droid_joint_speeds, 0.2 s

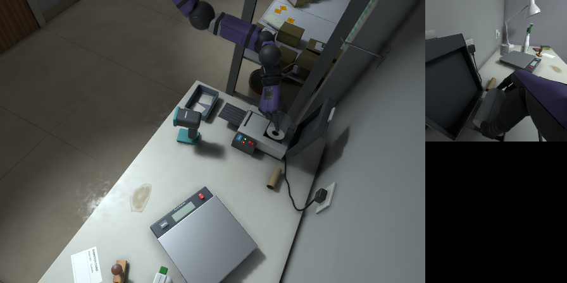R joints -95 41 55 60 -43 46, 135 701 902, -1 61 -80, 100 0 -1, 46, tips 15 1 122, 15 90 122, 7 33 70, -8 29 64, -17 31 56. Torso joints 282. Base. Camera 796 672 1676, -50 -16 -85, -46 88 10

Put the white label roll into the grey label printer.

[0.02, 0.01, -0.23, -0.19, 0.07, 0.25, 0.67, 0.000, 0.000, 0.000, 0.000, 0.000, 0.000, 0.000, 0.000, 0.000, 0.000, 0.000, 0.000, 0.000, 0.000, 0.000, 0.000, 0.000, 0.000, 0.00]
